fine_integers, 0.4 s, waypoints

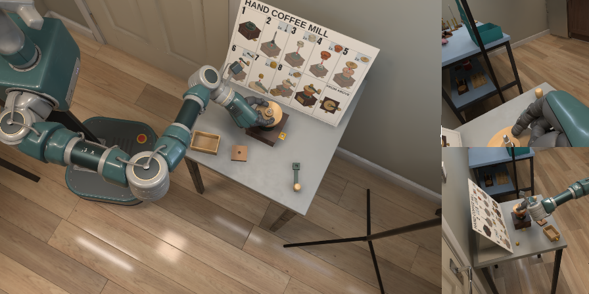R 667 42 143, 68 35 -64, 46 -89 0, 21, tips 16 22 125, 15 72 125, 7 44 67, -10 41 59, -22 41 53. Base. Camera 612 -424 1283, -6 28 -96, 99 15 -2
66682,4155,14257,-26013,-6306,-12108,2117,1586,2153,12468,1500,7176,12520,666,4364,6722,-1004,4115,5881,-2185,4079,5310,0,0,0

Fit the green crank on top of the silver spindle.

64417,2146,16684,-26014,-6305,-12107,2334,1490,2028,12468,1501,7289,12518,666,4333,7432,-1002,4005,6576,-2165,3931,5917,-2,-9,0
